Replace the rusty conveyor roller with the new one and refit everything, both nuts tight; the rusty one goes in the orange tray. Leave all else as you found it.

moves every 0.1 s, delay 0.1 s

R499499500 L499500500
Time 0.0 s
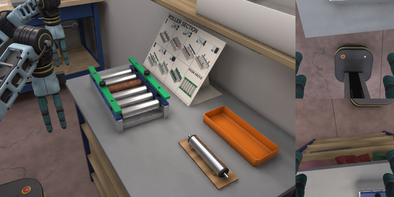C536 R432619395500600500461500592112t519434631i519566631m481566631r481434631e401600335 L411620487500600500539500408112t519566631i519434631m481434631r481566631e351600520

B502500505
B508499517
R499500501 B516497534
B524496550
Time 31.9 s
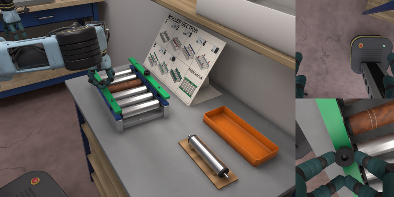C536 R456640464500600500597500525020t518482630i519518630m481505626r481494626e460566389 L346623538500600500571500429112t519566631i519434631m481434631r481566631e270578538

R509499508500420500500e501501509
R506499510500420500500e502503511
R504499511500420500500e502503512
R501499512500420500500e502502513
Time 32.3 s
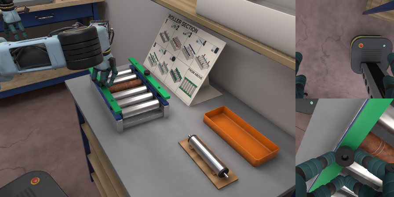C536 R459640466500600500541500591019t518482630i519518631m481505626r481494626e460567391 L346623538500600500571500429112t519566631i519434631m481434631r481566631e270578539

R498499512500420500500e501501513
R495499511501420500500e501502511
R492499510501420500500e501502510
R490499508500420500500t500517493i500472486e501502508
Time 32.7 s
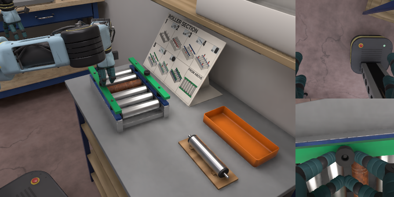C536 R459640470500600500454500589019t518483630i519518631m481505626r481494626e461568395 L346623538500600500571500429112t519566631i519434631m481434631r481566631e270578539

R488499505500421499500e500500508
R487499503500421499500e500500505
R486499500500420500500e500500503
R487499497500420500500
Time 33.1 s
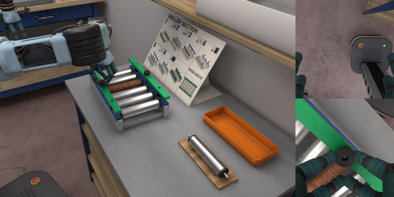C536 R456640473500600500402500520019t518483630i519518631m481505626r481494626e461568398 L346623538500600500571500429112t519566631i519434631m481434631r481566631e270578538

R487499494500420500500
R489499491500420500500
R491499489500420500500e500503492
R494499490500434500500e500501492
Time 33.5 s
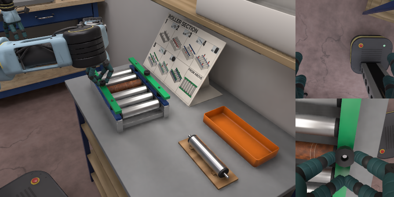C536 R452640472500600500423500436019t518482630i519518630m481505626r481494626e461569397 L346623538500600500571500429112t519566631i519434631m481434631r481566631e270578538

R496499492500458500500
hold
R499499497500494500500
hold
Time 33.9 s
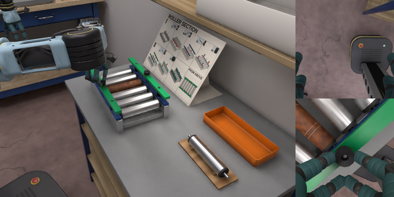C536 R450640470500600500471500404019t518482630i519518630m481505626r481494626e461569395 L346623538500600500571500429112t519566631i519434631m481434631r481566631e270578538

hold
R500499499500502500500t500513496i500479491m500490495r500510495
R500499500500508500500t500505499i500493498m500497499r500504499
R502499503500529500500t500499500i500501500m500501500r500499500
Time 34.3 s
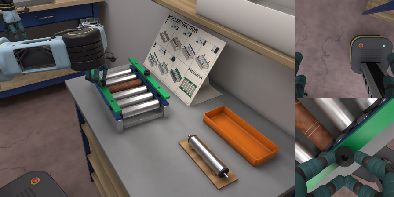C536 R450640470500600500472500404020t518482631i519518630m481505626r481494626e461569395 L346623538500600500571500429112t519566631i519434631m481434631r481566631e270578538

R504499506500551500500t500497500i500503500m500503500r500497500e500497508
R507500507500569500500t500496500i500505500m500505500r500495500e500497508
R509500507500576500500t500493500i500507500m500513503r500488502e500497507
R511500506500579500500i500505500m500515503r500487503e500498505
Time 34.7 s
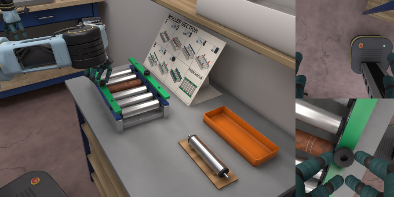C536 R452640471500600500426500433028t518478631i519522631m481509627r481490627e461569397 L346623538500600500571500429112t519566631i519434631m481434631r481566631e270578539

R511499503500579500500t501498500m500513503r500488503e499496505
R512499500500579500500m500508502r500492502
R512499497500579500500
R511499495500579500500m500503501r500497501e500499495
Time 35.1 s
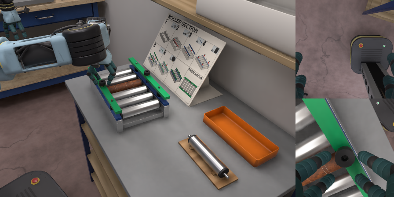C536 R455640473500600500400500504035t519474631i519526631m481523630r481477630e461568398 L346623538500600500571500429112t519566631i519434631m481434631r481566631e270578538

R510500492500580500500e500499493
R508500490500580500500e499496492
R506500488500579500500e499497490
R503499487500579500500e499498489
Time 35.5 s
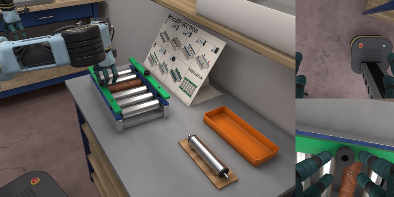C536 R459640470500600500450500586035t519475631i519526631m481525631r481475631e461568396 L346623538500600500571500429112t519566631i519434631m481434631r481566631e270578539

R500499486500579500500e499499488
R498499486500579500500e498497489
R495500487500579500500
R493500489500579500500
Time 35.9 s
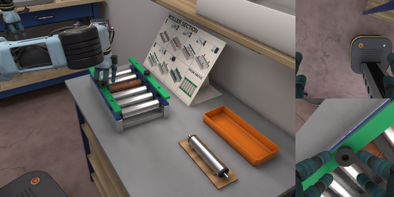C536 R459639466500600500535500594035t519475631i519526631m481525631r481475631e461567392 L346623538500600500571500429112t519566631i519434631m481434631r481566631e270578538

R491499491500579500500
R489499493500579500500e499497496
R487499495500579500500e499495499
R487500498500580501500e499494502
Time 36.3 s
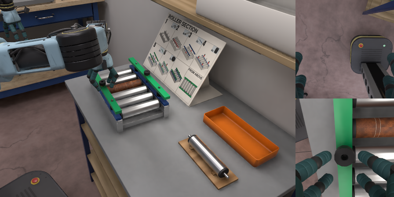C536 R457639464500600500595499532035t519475631i519526631m481525631r481475631e460567389 L346623538500600500571500429112t519566631i519434631m481434631r481566631e270578539

R487500501500580501500e500496504
R488500503500579500500e500495507
R489499505500575500500e500494509
R492500504500554500500
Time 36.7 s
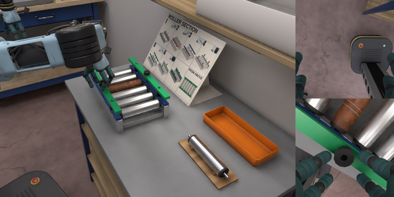C536 R453640464500600500584500446035t519475631i519526631m481525631r481475631e460565390 L346623538500600500571500429112t519566631i519434631m481434631r481566631e270578539

R495499503500531500500
hold
hold
R500500499
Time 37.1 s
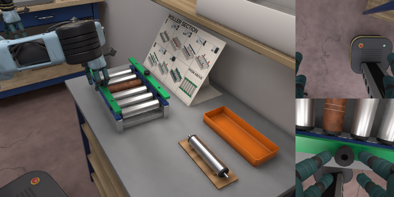C536 R451639465500600500559500419035t519475631i519526631m481525631r481475631e460564392 L346623538500600500571500429112t519566631i519434631m481434631r481566631e270578539

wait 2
Rt500505500i500495500m500494500r500506500
Rt500511500i500489500m500489500r500511500
Rt500506500i500494500m500495500r500505500
Rt500504499i500493498m500493498r500507498
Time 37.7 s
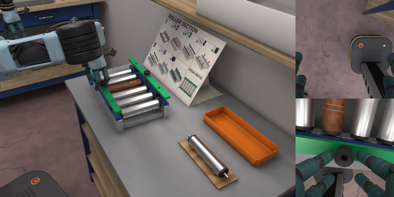C536 R451640465500600500559500419026t519479631i519522631m481521631r481479631e460564392 L346623538500600500571500429112t519566631i519434631m481434631r481566631e270578539

Rt500510495i500484493m500485493r500515493
Rt500517492i500474488m500476488r500524488
R500499498500496500500
R502498496500475500500t500519493i500473488m500486493r500514493
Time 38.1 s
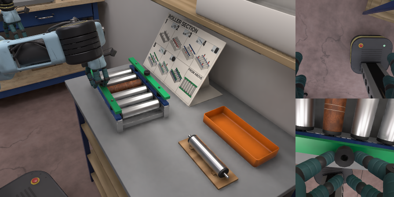C536 R451640465500600500559500419021t519481630i519518630m481506626r481494626e460564392 L346623538500600500571500429112t519566631i519434631m481434631r481566631e270578539

R506499493501451500500
R509499493501432500500e500505491
R511499494501424500500i500473487e500504493
R512499497500421500500e500502497
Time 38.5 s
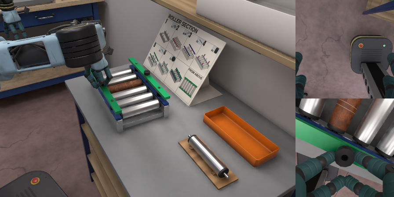C536 R453640464500600500587500450020t519482630i519518630m481505626r481494626e460565390 L346623538500600500571500429112t519566631i519434631m481434631r481566631e270578538

R513499499500420500500e501504499
R512499502500420499500e501503502
R511499505500420499500e501501505
R509499507500420499500
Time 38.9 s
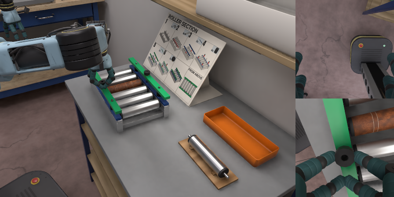C536 R456640464500600500597500525020t519482630i519518630m481505626r481494626e460566389 L346623538500600500571500429112t519566631i519434631m481434631r481566631e270578539

R507499509500420500500
R505499511500420500500e502503511
R502499512500420500500e502502512
R499499512500420500500e501499513
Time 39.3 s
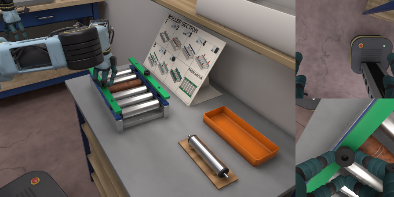C536 R459640466500600500541500591020t519482630i519518630m481505626r481494626e461567392 L346623538500600500571500429112t519566631i519434631m481434631r481566631e270578539

R496499511500420500500e501501512
R494499510500420500500e501502510
R491499508500420500500e501503509
R489499506500420500500e501503507
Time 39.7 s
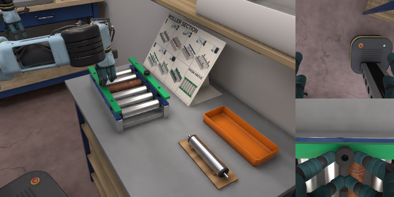C536 R459640471500600500445500583020t519482630i519518630m481505626r481494626e461567396 L346623538500600500571500429112t519566631i519434631m481434631r481566631e270578538

R488499504500420500500e500500507
R487498501500420500500
R487498498500420500500
R487498495500420500500e500501499
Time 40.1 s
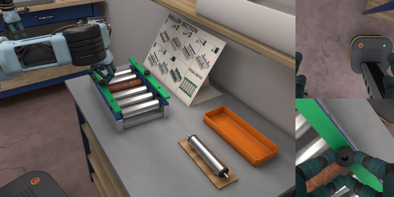C536 R456640473500600500402500520020t519482630i519518630m481505626r481494626e461568398 L346623538500600500571500429112t519566631i519434631m481434631r481566631e270578538

R488497493500420500500
R490497490500421500500
R492498489500425500500
R495499491500445500500
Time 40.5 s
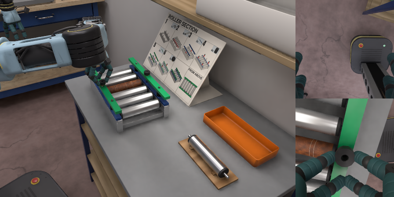C536 R452639471500600500431500428019t519482630i519518630m481505626r481494626e461569397 L346623538500600500571500429112t519566631i519434631m481434631r481566631e270578538

R497499494500469500500
hold
hold
hold
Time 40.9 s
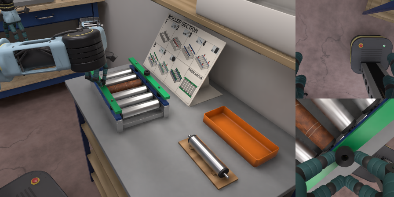C536 R451639469500600500472500404019t519482630i519518630m481505626r481494626e461570395 L346623538500600500571500429112t519566631i519434631m481434631r481566631e270578539

hold
R500493499e499494501
R500487499
R500482499
R499482499
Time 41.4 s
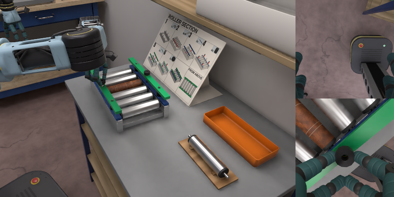C536 R451637469500600500473500404019t519482630i519518630m481505626r481494626e461569394 L346623538500600500571500429112t519566631i519434631m481434631r481566631e270578539

R499486499
hold
hold
hold
